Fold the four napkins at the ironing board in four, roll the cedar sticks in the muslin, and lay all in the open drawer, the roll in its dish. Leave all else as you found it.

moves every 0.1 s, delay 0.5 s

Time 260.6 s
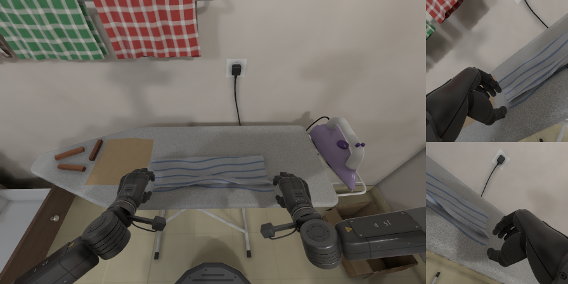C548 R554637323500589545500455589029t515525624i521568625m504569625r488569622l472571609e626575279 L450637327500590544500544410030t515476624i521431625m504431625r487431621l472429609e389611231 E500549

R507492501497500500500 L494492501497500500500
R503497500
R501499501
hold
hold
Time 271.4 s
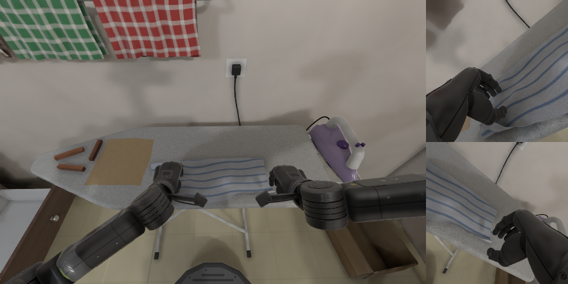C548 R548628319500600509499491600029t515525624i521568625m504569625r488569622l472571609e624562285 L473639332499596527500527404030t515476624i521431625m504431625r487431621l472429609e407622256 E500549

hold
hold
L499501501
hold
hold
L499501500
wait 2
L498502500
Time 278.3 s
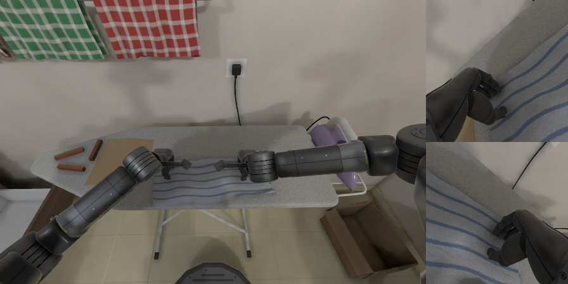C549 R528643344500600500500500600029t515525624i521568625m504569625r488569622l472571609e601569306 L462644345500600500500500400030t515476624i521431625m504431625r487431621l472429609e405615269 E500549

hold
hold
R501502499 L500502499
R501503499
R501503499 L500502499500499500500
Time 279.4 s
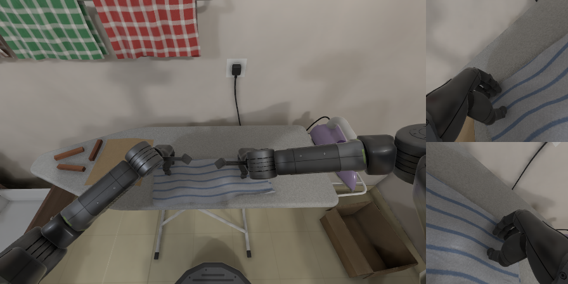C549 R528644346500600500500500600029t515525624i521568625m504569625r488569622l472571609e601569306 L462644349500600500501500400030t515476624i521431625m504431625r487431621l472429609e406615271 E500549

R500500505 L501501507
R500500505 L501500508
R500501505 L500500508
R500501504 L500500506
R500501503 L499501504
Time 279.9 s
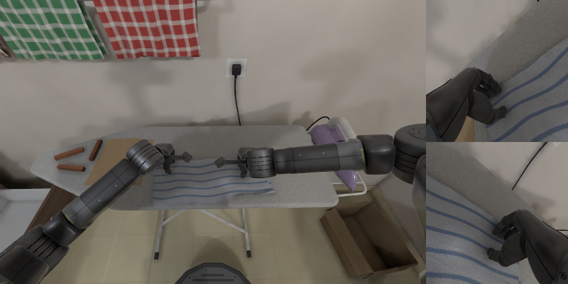C549 R528644347500600500500500600029t515525624i521568625m504569625r488569622l472571609e601569306 L462644351500600500501500400030t515476624i521431625m504431625r487431621l472429609e407615272 E500549

hold
hold
hold
hold
R500501499 L500501499
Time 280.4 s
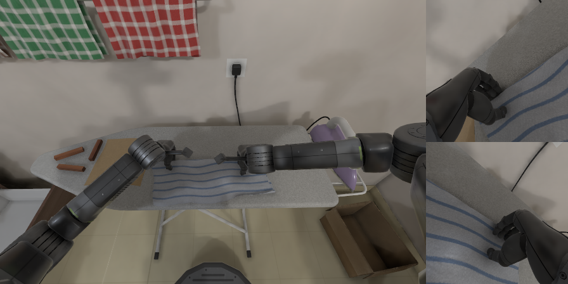C549 R528644350500600500499500600029t515525624i521568625m504569625r488569622l472571609e600569306 L462644355500600500501500400030t515476624i521431625m504431625r487431621l472429609e408614274 E500549

R500502499 L500502499
hold
R500502499 L500502499
R500502499 L501502499
hold
L500502500
Lt500500501
hold
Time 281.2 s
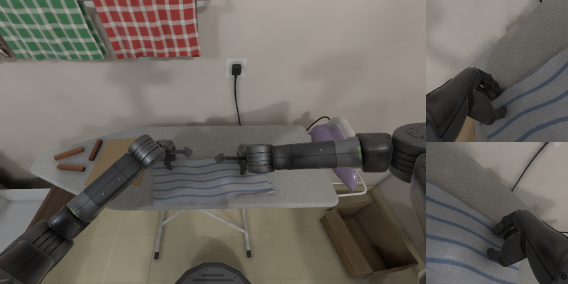C549 R528645350500600500500500600029t515525624i521568625m504569625r488569622l472571609e600569306 L462644355500600500501500400030t515476624i521431625m504431625r487431621l472429609e408614275 E500549

L500502499t500499501
hold
R500502500 L500503500t501499500
R500502501 L500502501
R500501502 L500502503
R500501504 L500502504
R500502505 L500502505t501498499
R500502505t500501500 L500502506500501499500
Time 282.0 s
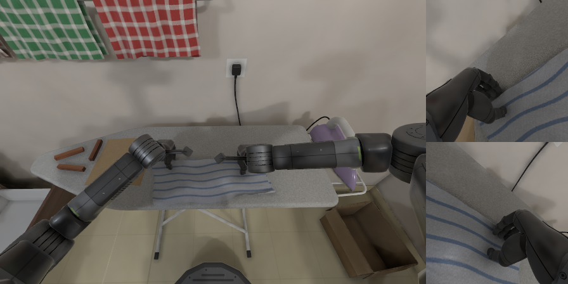C549 R528645350500600500500500600029t515525624i521568625m504569625r488569622l472571609e600569307 L462644356500600500501500400029t515475625i521431625m504431625r487431621l472429609e408614275 E500549

R500501505 L500501506
R500501505t500503500 L500501506
R500501505 L500501506t500499500
R500501504t500503500 L500501505
R500502503 L500502504
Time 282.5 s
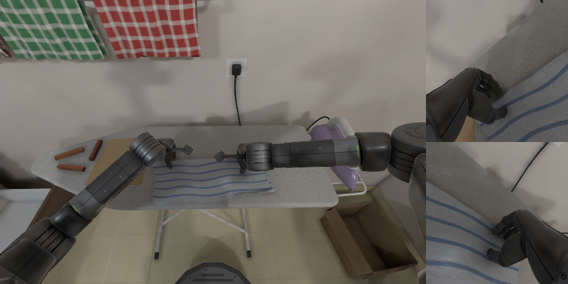C549 R528645352500600500500500600031t515523624i521568625m504569625r488569622l472571609e599569307 L462644358500600500501500400030t515476625i521431625m504431625r487431621l472429609e409614276 E500549

R500501502
L500501501t500498500
Rr500501500
hold
hold
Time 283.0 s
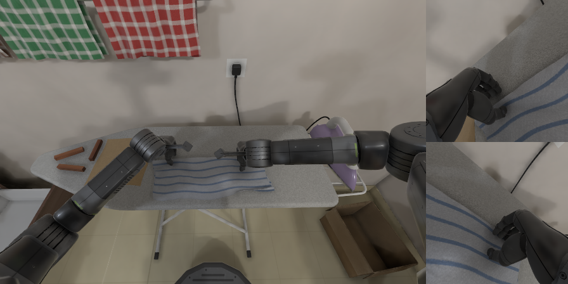C549 R527645354500600500500500600029t515525625i521568625m504569625r488569622l472571609e599569307 L462645360501600500500500400029t515475624i521431625m504431625r487431621l472429609e410613278 E500549

L500502499
L500502500
R500502500 L500502501
Rt500500499 L500502503
R500502501 L500502504t500499500
L500502505
R501501501 L500502505
R501501501t500500501 L500502506501500501500
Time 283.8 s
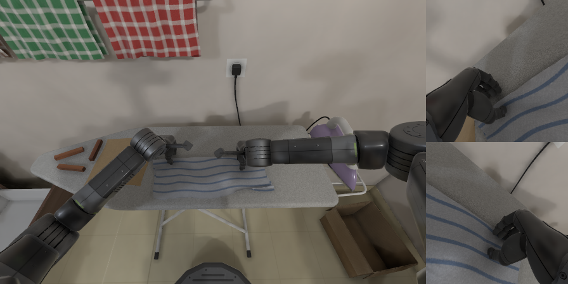C549 R527645355500600500500500600028t515526625i521568625m504569625r488569622l472571609e599569307 L462644361501600500500500400029t515475624i521431625m504431625r487431621l472429609e410613278 E500549

R500501502t501502500r500496500l501496500 L500501506
Rt501506499i500498500m500499500r500495500l501495500 L500501506t500498499
R500502502t501509498i500496499m500497499r500495500l500495500 L500502505
Rt500506499i500497500m500498500r500497500 L500502505
R500501500t500501500r500498500l500498500 L500501504
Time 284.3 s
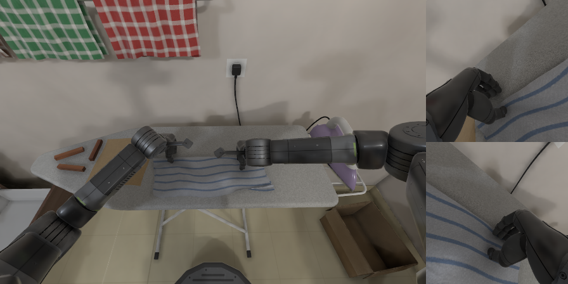C549 R528645355500600500499500600028t515525624i521568625m504568625r488569622l472571609e598569308 L462644363501600500500500400030t515476625i521431625m504431625r487431621l472429609e411613280 E500549

R500501500t500498501i500500501r500498500l500498500 L500501503t500498500
R500501500500500501500r500498500l500498500 L500501502
Rm500499500r500498500l500498500
Rr500498500l500498500
Rt500499500 Lt500498500
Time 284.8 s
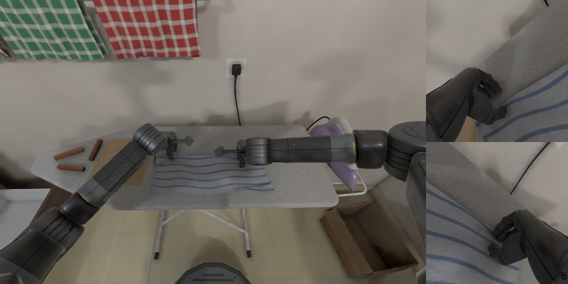C549 R528645356500600500500500600019t516532623i521565624m504566624r488564622l472566609e598569307 L462645366500600500500500400030t515476624i521431625m504431625r487431621l472429609e412612281 E500549

hold
hold
R500496499 L500496500
R500490499500499499500 L500490500
R500484500t500499501 L500485500500501500500
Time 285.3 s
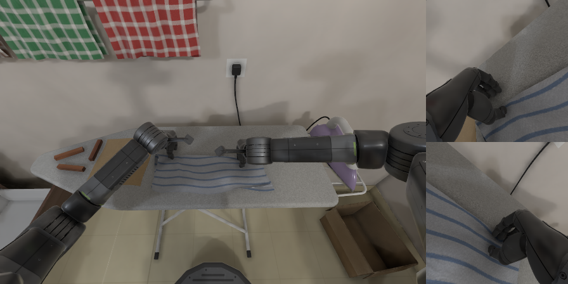C549 R528645357499600500500500600020t516530624i521564625m504565625r488560622l472562609e598569307 L462644367500600500500500400029t515475624i521431625m504431625r487431621l472429609e413612282 E500549

R501483499501498499500t500495501i500504500m500504501r500509500l500509500 L499485498500503500500t500501500
R504482497503498500500 L497487497500506500500
R508483497504497500500 L495489496500508500500
R513484496504496500500m500501500 L492491496500509500500
R517485495503496501500e519487488 L489491495500510500500
R522487494503496501500e524485484 L486492493500510500500
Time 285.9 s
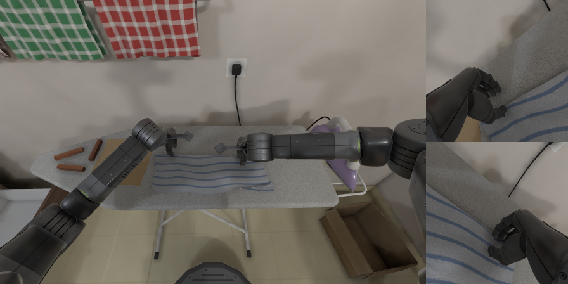C549 R528640356500600500499500600021t515529624i521565625m504565625r488560622l472562609e599567307 L462640367500600500499500400028t515474624i521431625m504431625r487431621l472429609e413611283 E500549

R526488494504496500500 L484493491500509500500
R532489493504496500500 L481495490500509500500
R536490491504497500500 L478496489500509500500
R540493490503497501500 L475497488500509500500
R543494490503496501500 L473498487500509500500
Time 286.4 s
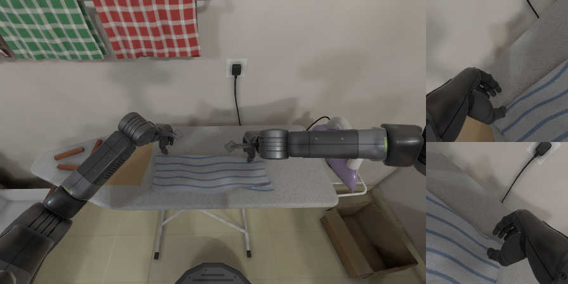C549 R534632355499600506493494600029t515525625i521569625m504569625r488569622l472571609e606563303 L458635366500600500485500401029t515475624i521431625m504431625r487431621l472429609e407608282 E500549

R543496491503496500500e529490459 L473498487500508500500
R541498491503497500500e524490461 L474499487499508500500
R534500492503498500500 L478500489500506499500
R526500494 L483501492500504499500
R513501496501499500500 L492501495500502500500
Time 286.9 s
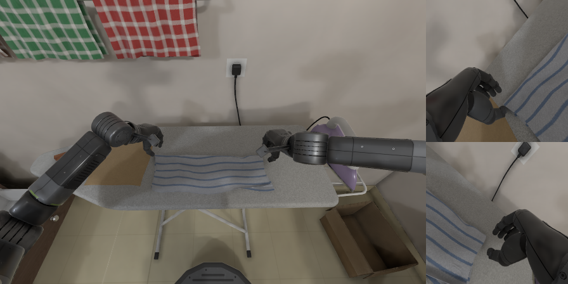C549 R551626352498599512487487598029t515525625i521569625m504569625r488569622l472571609e621558290 L447632361499600500469500405029t515475624i521431625m504431625r487431621l472429609e396604276 E500549

R505501499 L497501499
hold
hold
hold
hold
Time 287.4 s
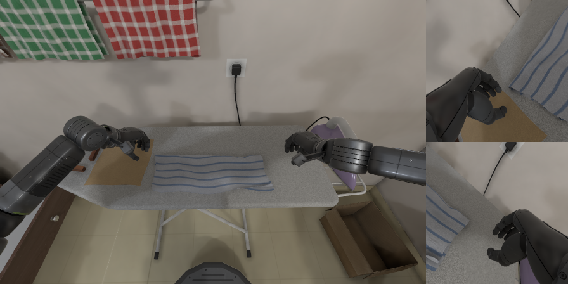C548 R568625349497599517482483597029t515525625i521569625m504569625r488569622l472571609e632556272 L436631356500600501459501409029t515475624i521431625m504431625r487431621l472429609e386599269 E500549

R501498497 L506499498500502500500t500503500i500497500m500497500r500497500l500497500
R504496495 L513497497500505500500
R507493492 L522495497500508500500m500497500r500497500
R509491490 L529494496500511500500
R510489487501500500500 L536493495500513500500
R512488487 L539493494500514499500
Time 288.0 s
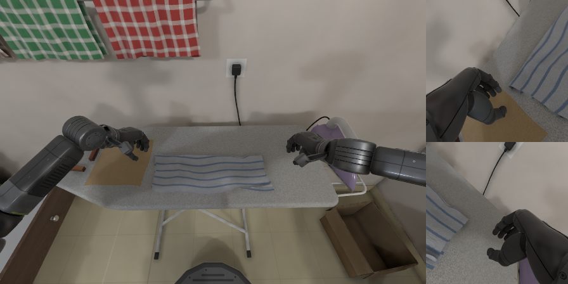C549 R569625349497598517482483597029t515525625i521569625m504569625r488569622l472571609e633556271 L436632356500600500459500409029t515475624i521431625m504431625r487431621l472429609e386598268 E500549

R511489486501500500500 L539494495500514499500
R510489487 L539495495500514500500
R510489487501500500500 L540496495500514500500
R509489487 L540496495500514500500
R508489487501500501500 L540497496500514499500
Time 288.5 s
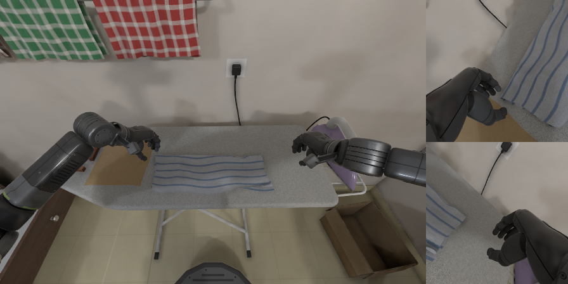C549 R572621345497598518482482597029t515525625i521569625m504569625r488569622l472571609e636554264 L448629354500600500445500416035t515478624i521428625m504428625r487428621l472426609e390599273 E500549

R507489488 L539498496499514499500
R507490488501501500500 L539499496500514500500
R505491488 L539499496500514500500
R504491488501500500500 L539501496500512500500
R504491489 L539502496500511499500
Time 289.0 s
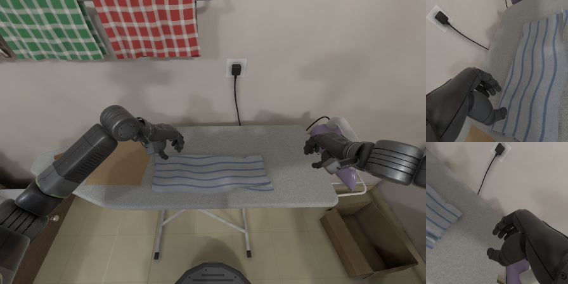C549 R578615339497598519482481596029t515525625i521569625m504569625r488569622l472571609e638553252 L468626352500600500427500432035t515478624i521428625m504428625r487428621l472426609e399601283 E500549

R504491489501500500500 L539503496500510499500
R503491488501500500500 L539504496500510499500
R503492488 L538505497501510500500
R503492489501500500500 L538506496501510500500
R503492490 L538507496500510500500
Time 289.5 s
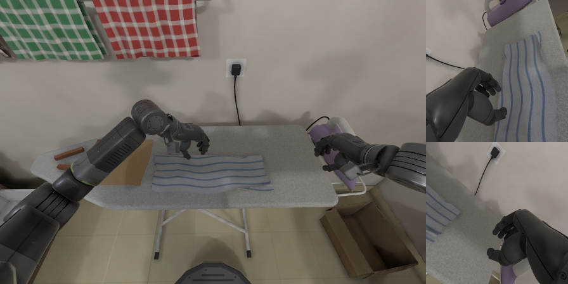C549 R581609333497598521483479596029t515525625i521569625m504569625r488569622l472571609e639553242 L488625350500600499413499452035t515478624i521428625m504428625r487428621l472426609e411602292 E500549

R503492490501500500500 L538507497500510499500
R502493489 L539509497500510499500
R502493489501500500500 L539510497500510500500
R501493490e497505483 L538511497500510500500
R500494490501500501500 L538512497501510500500
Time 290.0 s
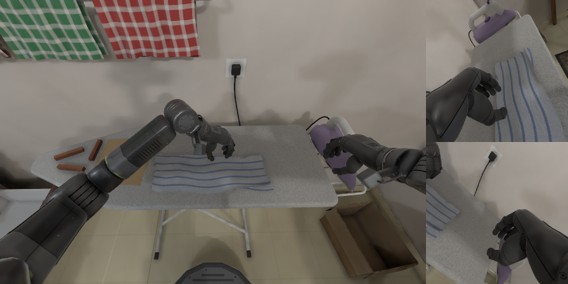C549 R584605327496597522483477596029t515525625i521569625m504569625r488569622l472571609e639554233 L509627349500600500405500468035t515478624i521428625m504428625r487428621l472426609e426602299 E500549

R500494491 L536512497501510499500e532490506
R500495492501500500500 L532510498500508499500e526485509
R499497494 L523509499500506499500e518483510
R499498496 L517507499500505500500e513485507
L508504500e507490504
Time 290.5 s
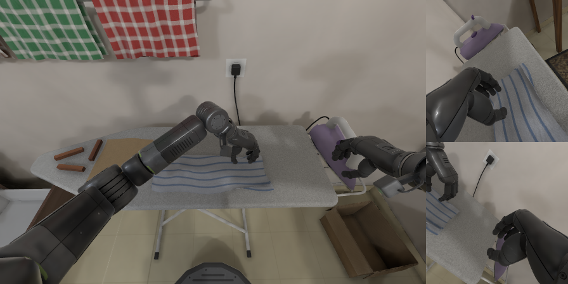C548 R585600322496597524483476595029t515525625i521569625m504569625r488569622l472571609e638554224 L529631348500600499401499485035t515478624i521428625m504428625r487428621l472426609e443601304 E500549

Le503495502
hold
hold
hold
hold
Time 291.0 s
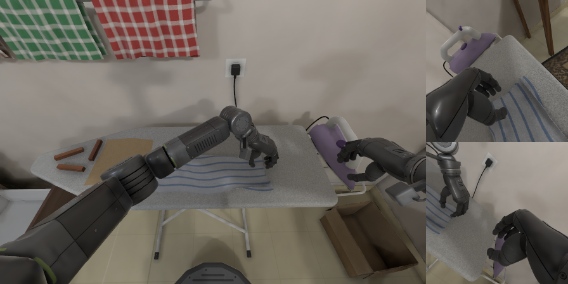C548 R586598319496597525483474595029t515525625i521569625m504569625r488569622l472571609e636556219 L543636347500600499400500499035t515478624i521428625m504428625r487428621l472426609e454594307 E500549

hold
L498501500
hold
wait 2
L501502499
L502504499e500495502
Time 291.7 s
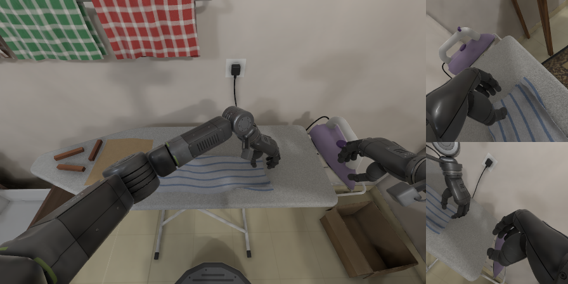C548 R586598319496597525483474595029t515525625i521569625m504569625r488569622l472571609e636556219 L544636347500600499400500500035t515478624i521428625m504428625r487428621l472426609e455594308 E500549

L503507499501500499500e500495503
L502509499e500495503
L502511498e502497502
L502512499e503497501
L501512500e503498501
L500510500e501497502
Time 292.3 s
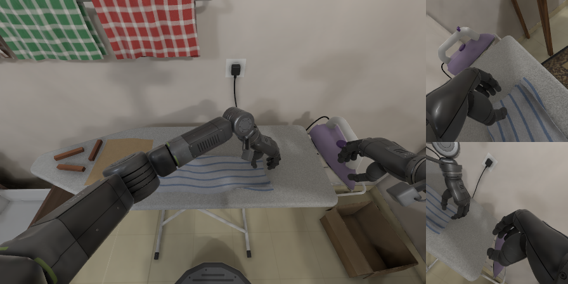C548 R586598319496597525483474595029t515525625i521569625m504569625r488569622l472571609e636556219 L545637347500600499400500500035t515478624i521428625m504428625r487428621l472426609e455593308 E500549

L499508500e500496503
L499506500e500495503
L499504500
hold
hold
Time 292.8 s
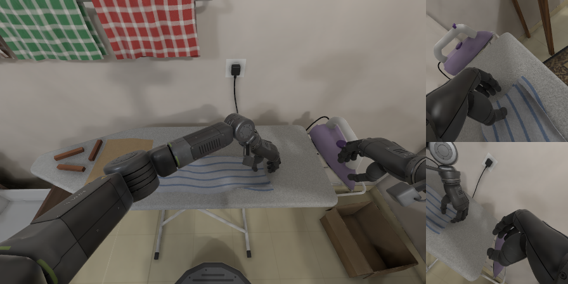C548 R586598319496597525483474595029t515525625i521569625m504569625r488569622l472571609e636556219 L546642346501600500400501500035t515478624i521428625m504428625r487428621l472426609e455592308 E500549

hold
L499501499
L499502499
L499503499
L499504500
L499504500
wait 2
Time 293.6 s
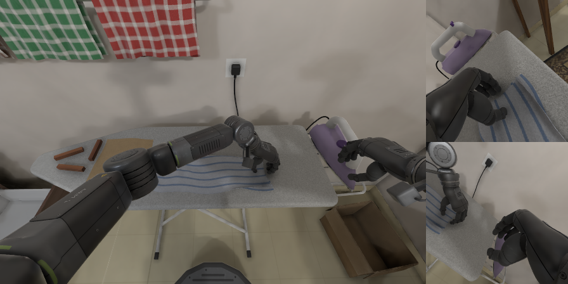C548 R586597319496597525483474595029t515525625i521569625m504569625r488569622l472571609e636556219 L546644346501600500400501500035t515478624i521428625m504428625r487428621l472426609e455591309 E500549

hold
Lt500495500i500505500m500505500r500505500l500506500
hold
L497503500i500505500m500505500
L497504500500500500500t500494500i500505500m500505500r500505500l500505500
L497503500i500505500m500505500r500505500l500505500
L496503500t500495500i500505500m500505500l500505500
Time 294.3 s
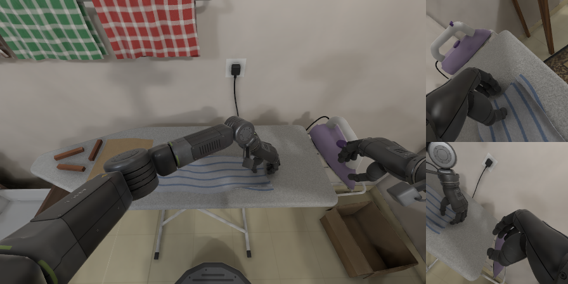C548 R586597319496597525483474595029t515525625i521569625m504569625r488569622l472571609e636556219 L546644346500600500400500500035t515478624i521428625m504428625r487428621l472426609e456591309 E500549

L496503500t500494500i500505500m500505500r500505500l500505500
L496503500t500494500i500505500m500505500r500505500l500505500
L496504500t500494500i500505500m500506500r500505500l500505500
L495504500t500493500i500506500m500506500r500505500l500505500
L495504500t500492500i500506500m500506500r500505500l500505500
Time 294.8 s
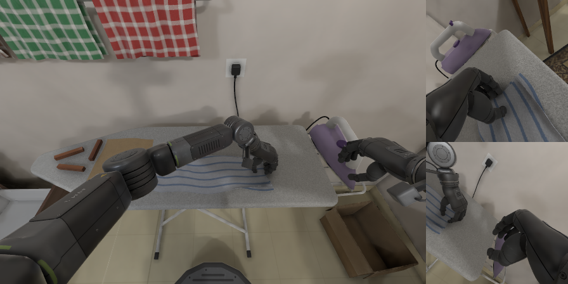C548 R586597319496597525483474595029t515525625i521569625m504569625r488569622l472571609e637556219 L545644346500600500400500500023t515474625i521437625m504437625r487436621l472435609e455591309 E500549

L495503500t500492499i500506499m500506499r500505500l500505500
L496504500t500491499i500506499m500506499r500505500l501505500
L497504500t500491499i500505499m500505500r500505500l501505500
L497503500m500504500r500505500l501505500
Lt500496499m500501500r500505500
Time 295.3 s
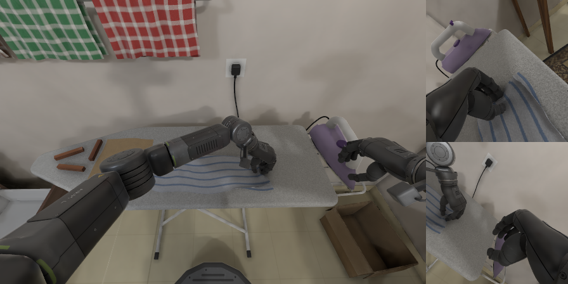C548 R586597319496597525483474595029t515525625i521569625m504569625r488569622l472571609e637556219 L544644346500600500400500500009t515468625i521444626m504445626r487443622l472442609e454592309 E500549

L497504500t502481493i499509497m500504497l500502500
Lt504467485i498517493m501508495
Lt506457476i497523489m501511494
Li498523488
Lm500511494
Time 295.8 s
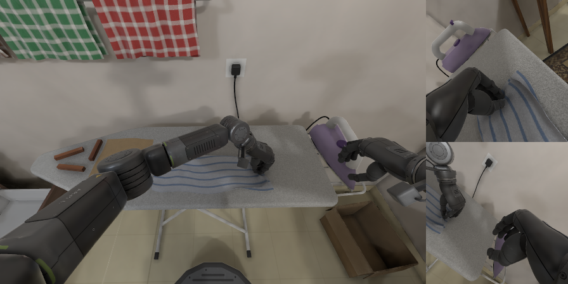C548 R586597319496597525483474595029t515525625i521569625m504569625r488569622l472571609e637556219 L543644346500600500400500500000t515462626i522449626m504451626r487451622l473450609e452592309 E500549

hold
hold
hold
L498501500
L497499500
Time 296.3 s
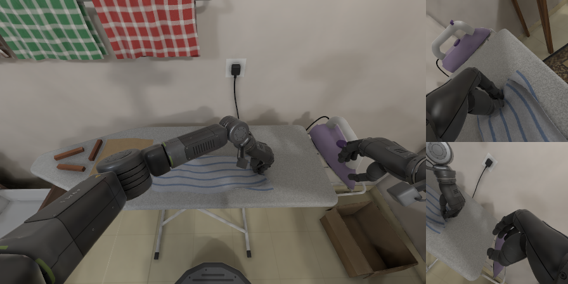C548 R586597319496597525483474595029t515525625i521569625m504569625r488569622l472571609e637556219 L542644347500600500400500500000t515460625i521449626m507451626r487453622l472451609e452592309 E500549

L496496500500500501500
L496493500
L495491500
L495490500
L495490499
L496491499
L496493500499499500500
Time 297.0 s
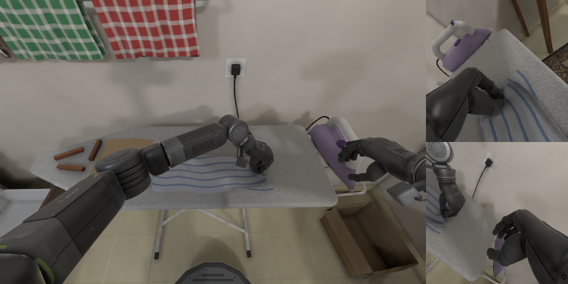C549 R586597319496597525483474595029t515525625i521569625m504569625r488569622l472571609e636556218 L541643346500600500400500500000t515460625i521449626m507451626r487453622l472451609e451592309 E500549

L497495500
L498498500
hold
hold
hold
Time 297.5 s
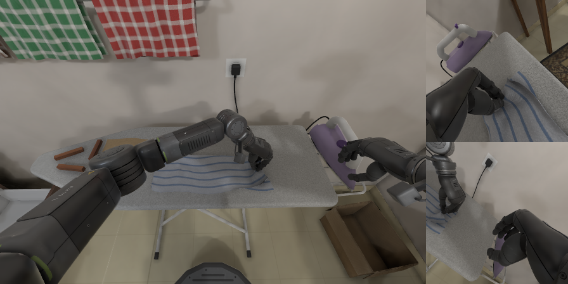C548 R586597319496597525483474595029t515525625i521569625m504569625r488569622l472571609e637556219 L540638346499600500400499500000t515460625i521449626m507451626r487453622l472451609e448590311 E500549

L499502500
L498505500
L497508500501501500500
L495510500
L495510500
L495510500500500499500
L496508500
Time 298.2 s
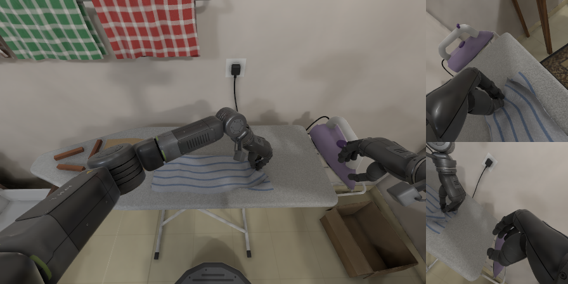C548 R586597319496597525483474595029t515525625i521569625m504569625r488569622l472571609e636556219 L539637346499600499400499499000t515460625i521449626m507451626r487453622l472451609e448589311 E500549

L497506500
L498504500
hold
hold
hold
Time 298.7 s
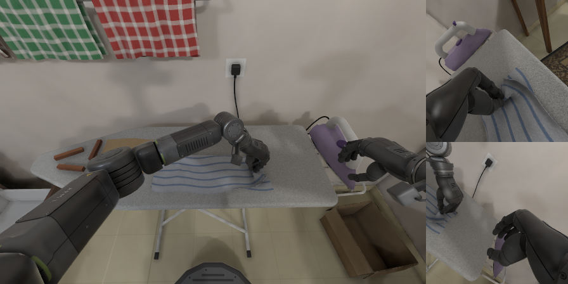C548 R586597319496597525483474595029t515525625i521569625m504569625r488569622l472571609e636556219 L538641346500600500400500500000t515460625i521449626m507451626r487453622l472451609e447591310 E500549

L501500500t505463479i498520490m498510494r500498500l499498500
L502500499t503482491i500504497m498499497r500489501l499493501
L503500499t501507499i500490499m498485500r499483501l499482501
L504500499t500517500i499484500m499481500r500483500l500480500
L505500500t500521501i499482500m499481501r501490499
L505500500t500514501i500488500m499490500r501492499l501493499
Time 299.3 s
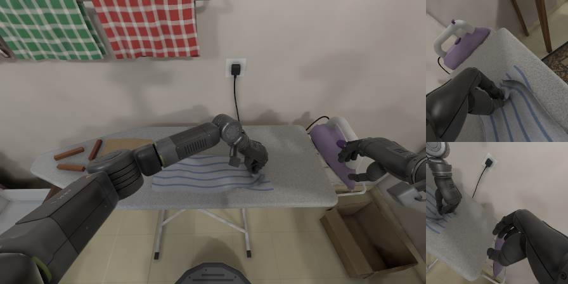C548 R586597319496597525483474595029t515525625i521569625m504569625r488569622l472571609e636556219 L537643346500600500400500500000t515460625i521449626m507451626r487453622l472451609e446592309 E500549

L505500500t500504500i500496500m500497500l501497500
L505500500i500501500l501498500
L506501500
L506501499m500501500
L505501499e506493503
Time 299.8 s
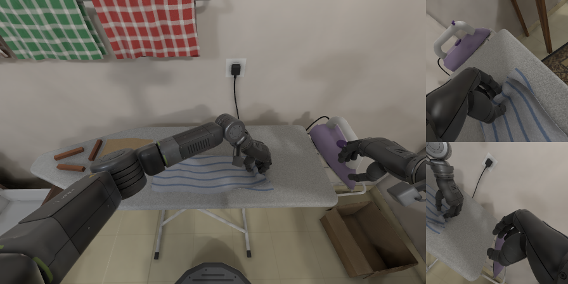C548 R586597319496597525483474595029t515525625i521569625m504569625r488569622l472571609e636556219 L539642346500600500400500500029t515475624i521431626m504431625r487435622l472430609e448592309 E500549

L504501500e504491504
L503500501e503491504
L502501500e503493504
hold
hold
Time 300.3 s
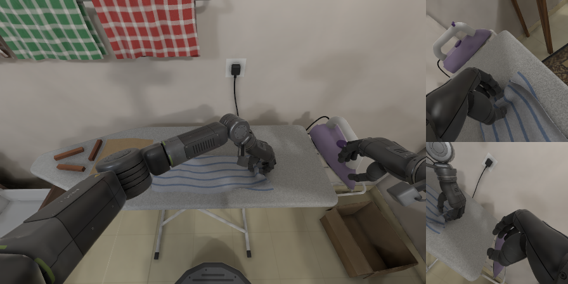C549 R586597319496597525483474595029t515525625i521569625m504569625r488569622l472571609e636556219 L542642346500600500400500500031t515476624i521431625m504430625r488430621l473428609e451592309 E500549

hold
L497501500
L495501500500500501500
L495502499
L496504499500500501500
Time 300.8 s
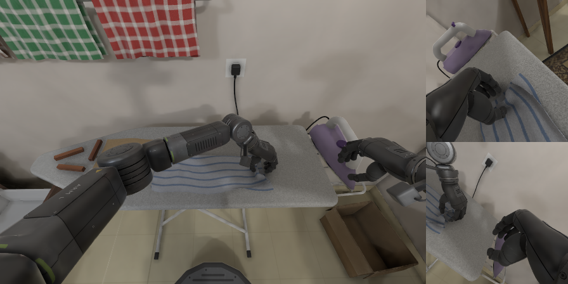C548 R586598319496597525483474595029t515525625i521569625m504569625r488569622l472571609e636556219 L544642346500600500400500500030t515476624i521431625m504431625r488430621l473428609e452589311 E500549

L498505500
L499505500
hold
hold
L499501500
hold
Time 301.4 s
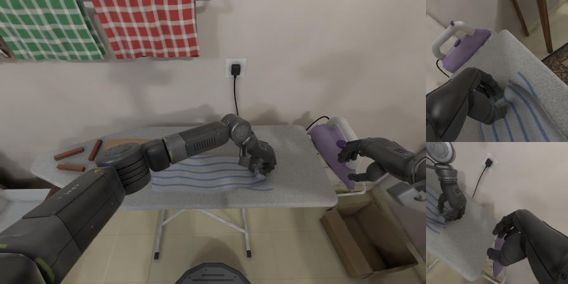C548 R586598319496597525483474595029t515525625i521569625m504569625r488569622l472571609e636556219 L543643346499600500400499500030t515476624i521431625m504431625r488430621l473428609e452589311 E500549

hold
L499502500
L499503500
L499504499
L499505499
hold
R499501500 L498505500
hold
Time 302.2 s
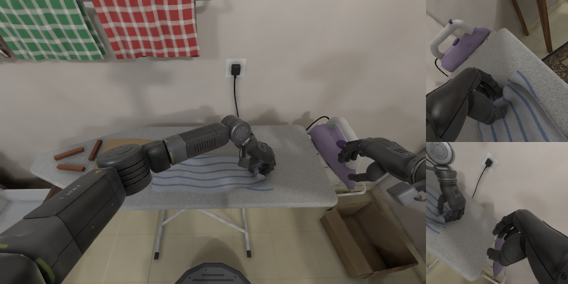C548 R586598319496597525483474595029t515525625i521569625m504569625r488569622l472571609e636556219 L542644346499600500400499500030t515476624i521431625m504431625r488430621l473428609e452589311 E500549

Li501499500
hold
Li501498500m500499500
Lm500499501
Lt500497500i500501500m500502500r500502500l500503500
Lt500495500i500503500m500504500r500505500l500505500
Lm500505500
Lt500495500i500504500r500505500l500505500
Lt500499499i500504500m500504500r500505500l500505500
Lm500505500l500505500
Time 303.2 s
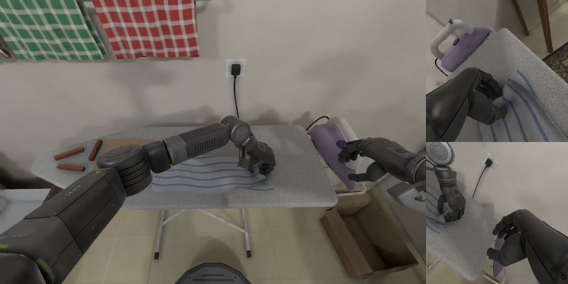C548 R586597319496597525483474595029t515525625i521569625m504569625r488569622l472571609e637556219 L543645347499600500400499500030t515476624i521431625m504431625r488430621l473428609e452590311 E500549

L499504499i500504500r500505500l500506500
Li500504500m500505500r500505500l500506500
L497505500t500501500i500504500m500505500r500505500l500506500
Lt500501501i500504500m500505500r500505500l500506500
Li500505500m500505500r500505500l500506500
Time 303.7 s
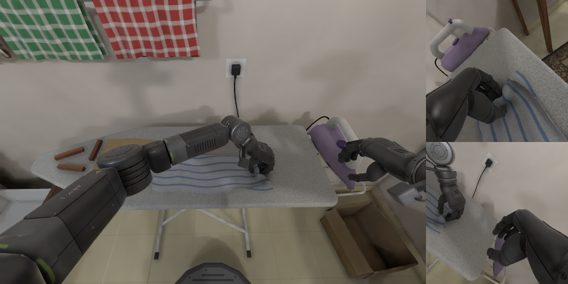C548 R586597319496597525483474595029t515525625i521569625m504569625r488569622l472571609e637556219 L543644347499600500400499500024t515475624i521435625m504437625r488438621l472436609e452589311 E500549

Li500505500m500505500r500505500l500506500
Li500506500m500505500r500505500l500506500
Li500501500m500505500r500505500
Lm500505500r500504500
Lt500495500i499504499m500501500r500502500l501499500
